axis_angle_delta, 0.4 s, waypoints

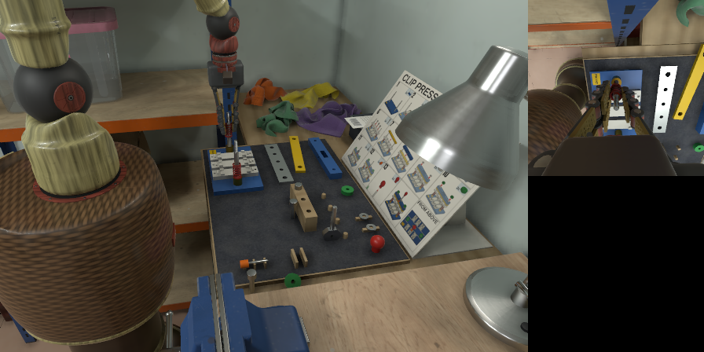R 360 276 74, 0 -1 -100, 100 5 0, 19. Camera 309 -720 551, 13 83 -55, 99 -15 0

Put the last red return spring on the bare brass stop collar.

position: 0.0 0.1 -3.3; rotation: 1.00 0.04 0.04 0.3; gripper: 3.1
